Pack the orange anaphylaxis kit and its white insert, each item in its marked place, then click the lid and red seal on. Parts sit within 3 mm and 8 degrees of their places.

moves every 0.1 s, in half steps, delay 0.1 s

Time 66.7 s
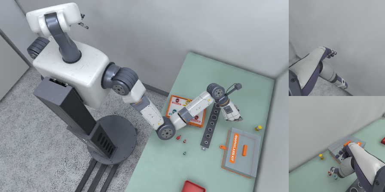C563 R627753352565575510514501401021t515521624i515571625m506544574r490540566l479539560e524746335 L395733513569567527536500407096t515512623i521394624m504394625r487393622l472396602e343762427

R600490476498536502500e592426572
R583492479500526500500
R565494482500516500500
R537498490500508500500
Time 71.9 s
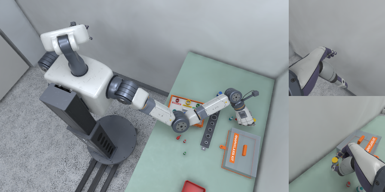C563 R647770350564577506510499400008t515530624i517561626m507544564r490541557l478541552e541757344 L395758513569567527536500407096t515512623i521394624m504394625r487393622l472396602e343787427

R398480536500436500500e409554420
R398478534500430500500e410542426
R404480532500430500500r500501499e416530435
R410480535500430500500e424518439
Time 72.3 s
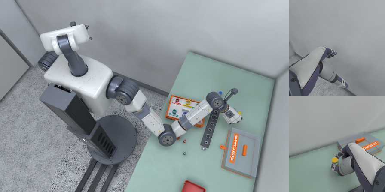C563 R626766359555577533552500415008t515530624i517561626m507545563r490542556l478541551e524768329 L395758513569567527536500407096t515512623i521394624m504394625r487393622l472396602e343787427

R412484535500428500500e429508442
R412490535502428500500e431500446
R410496537502428500500
R409498539502428500500
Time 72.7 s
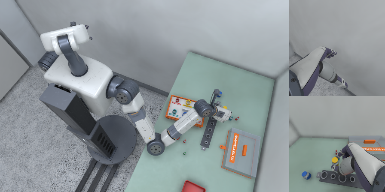C563 R607763366533577555586499450008t515530624i517561626m507545563r490542556l478542551e509770317 L395757513569567527536500407096t515512623i521394624m504394625r487393622l472396602e343787427

R407500540502428500500
R403502542502428502500
R399502546502432502500t503517495
R397502548502438500500
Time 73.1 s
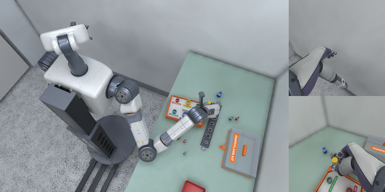C563 R583763376499577564600500503008t515530624i517561626m507545563r490542556l478542551e497767307 L395758513569567527536500407096t515512623i521394624m504394625r487393622l472396602e343787427

R403506544502448500500
R420512537502460502500
R442522527502472502500
R467534516502482502500
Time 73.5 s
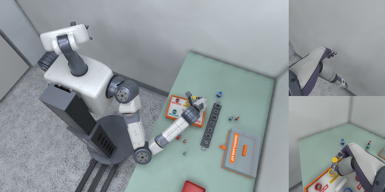C563 R567764383481577561595499530008t516530624i517561626m507545563r490542556l478542551e492766305 L395758513569567527536500407096t515512623i521394624m504394625r487393622l472396602e343787427

R486534507502490502500
R496520504
hold
R500500500
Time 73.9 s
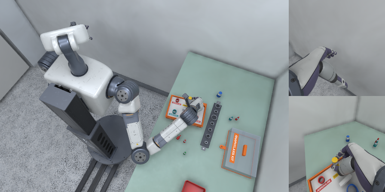C563 R563770385477576560593500536008t516530624i517561626m507545563r490542556l478542551e489768306 L395758513569567527536500407096t515512623i521394624m504394625r487393622l472396602e343787427

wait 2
R500504498
R500508498498500498500
R500512498
R500512500
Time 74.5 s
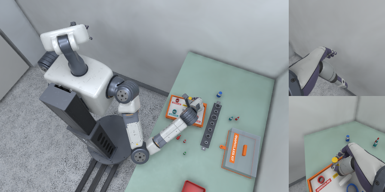C563 R563770384477577560593500536008t516530624i517561626m507545563r490542556l478542551e488768306 L395758513569567527536500407096t515512623i521394624m504394625r487393622l472396602e343787427

R500516500
R500518500
R500518500
R500518500
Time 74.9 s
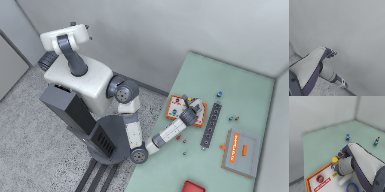C563 R563774384478577560593499536008t516530624i517561626m507545563r490542556l478542551e486769306 L395758513569567527536500407096t515512623i521394624m504394625r487393622l472396602e343787427

Rt503517494i501484494
R500504500
hold
hold
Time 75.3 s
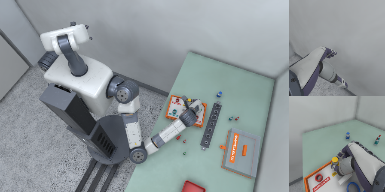C563 R563776384478577560593499536008t517530624i515561625m507545562r490542556l478542551e486770307 L395758513569567527536500407096t515512623i521394624m504394625r487393622l472396602e343787427

Rt500509498i501491498
Rt500501500i500499500
Rt500498500i500502500
Rt500496500i500503499
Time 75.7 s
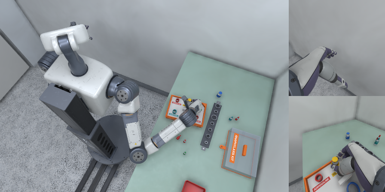C563 R563776384478577560593499536009t518529624i515562626m507545562r490542556l478542551e485770307 L395758513569567527536500407096t515512623i521394624m504394625r487393622l472396602e343787427

Rt500494500i500507499m500500502r500499502l500499501
Rt499495500m500499505r500499504l500499504
Rt498499500m500497506l500499503
Rm500498508r500499506l501499505
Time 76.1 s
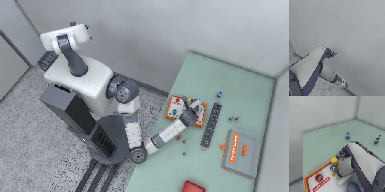C563 R563776384478577560593499536018t517524624i515568625m507545565r490541558l478541552e485770307 L395758513569567527536500407096t515512623i521394624m504394625r487393622l472396602e343787427

R500496500m499500506
R500486500m499501504r500499505l500500503
R500476500i500499500r500500502l500500502
R500464500m500500502r500500502
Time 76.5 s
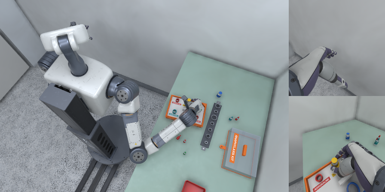C563 R563775384478577560593499536017t516524624i515570625m506543573r490540564l478540557e486769306 L395758513569567527536500407096t515512623i521394624m504394625r487393622l472396602e343787427

R500462500
R500468500l501500501
R500478500
R500490500
